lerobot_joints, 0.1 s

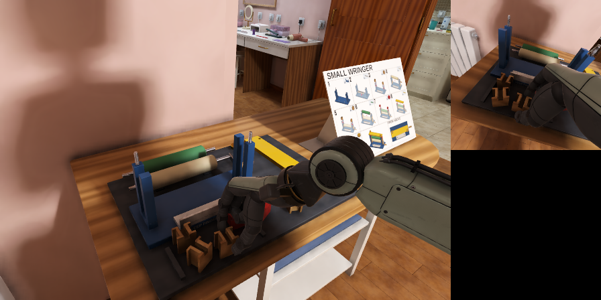R joints -14 -10 105 5 -53 26, 527 162 57, 3 36 -93, 99 -11 -1, 26, tips 20 25 149, 20 87 150, 8 52 89, -13 48 80. Torso joints 768. Base. Camera 219 388 474, 71 -48 -51, -55 -84 2
{"j1.pos": -14.0, "j2.pos": -10.1, "j3.pos": 105.0, "j4.pos": 4.6, "j5.pos": -52.7, "j6.pos": 25.9, "grip.pos": 22, "thumb_x.pos": 19.9, "thumb_y.pos": 24.9, "thumb_z.pos": 149.1, "index_x.pos": 19.5, "index_y.pos": 87.1, "index_z.pos": 149.9, "middle_x.pos": 8.4, "middle_y.pos": 52.1, "middle_z.pos": 89.3, "ring_x.pos": -13.5, "ring_y.pos": 48.4, "ring_z.pos": 79.6, "t1.pos": 768.2, "forward.pos": 0.0, "left.pos": 0.0, "turn_left.pos": 0.0}

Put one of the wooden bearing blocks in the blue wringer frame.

{"j1.pos": -15.5, "j2.pos": -9.7, "j3.pos": 103.7, "j4.pos": 2.0, "j5.pos": -52.1, "j6.pos": 27.6, "grip.pos": 16, "thumb_x.pos": 19.4, "thumb_y.pos": 30.0, "thumb_z.pos": 148.6, "index_x.pos": 20.0, "index_y.pos": 82.0, "index_z.pos": 149.9, "middle_x.pos": 8.3, "middle_y.pos": 52.1, "middle_z.pos": 89.2, "ring_x.pos": -13.5, "ring_y.pos": 48.4, "ring_z.pos": 79.7, "t1.pos": 768.3, "forward.pos": 0.0, "left.pos": 0.0, "turn_left.pos": 0.0}
